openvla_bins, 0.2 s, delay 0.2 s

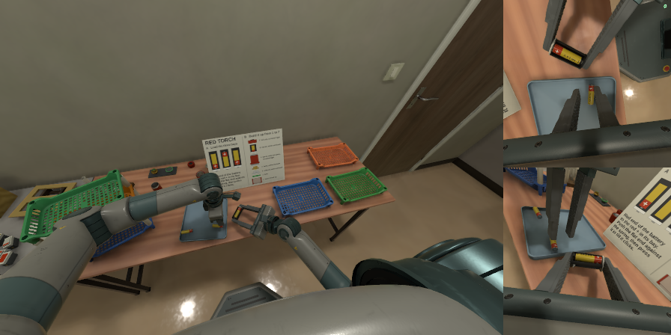R -60 216 781, -76 -4 65, 43 -78 45, 62. L -138 232 749, -1 66 75, 16 74 -65, 28. Base. Camera 776, 0 -66 -75

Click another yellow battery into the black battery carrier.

128 127 126 183 132 78 104 127 129 128 128 130 130 56 128 128 128
